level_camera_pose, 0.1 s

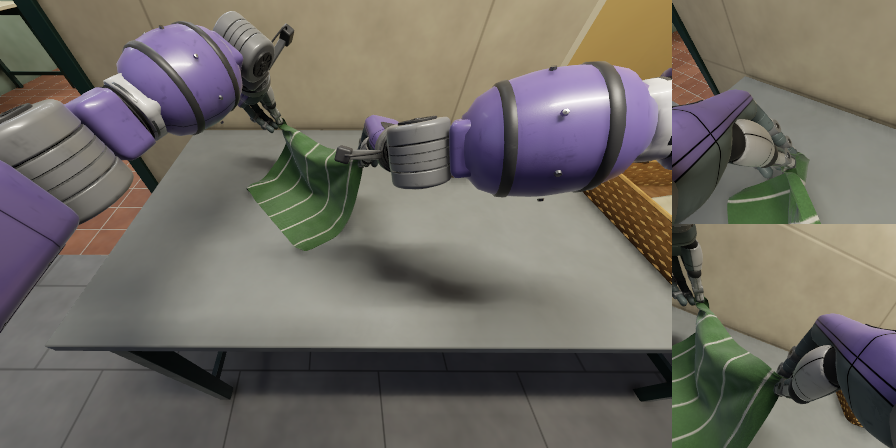R 51 298 428, -20 89 40, 10 -39 92, 0, tips 14 44 124, 20 53 126, 3 47 125, -12 47 121. L -139 296 589, 36 89 27, 75 -10 -66, 0, tips 17 -46 125, 22 -56 127, 3 -51 127, -13 -47 122. Base. Head 0 49. Camera 464, 0 75 66, 100 0 0
R513574357480589540510461592000t500500500i500500500m500500500r500500500 L465574397536589527575490434000t500500500i500500500m500500500r500500500 B500500500 E500500

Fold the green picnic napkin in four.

R511576356483589542510459591000t503514494i499488496m501496499 L465576398535589528576490436000t500484494i498515494m502508496r500499500
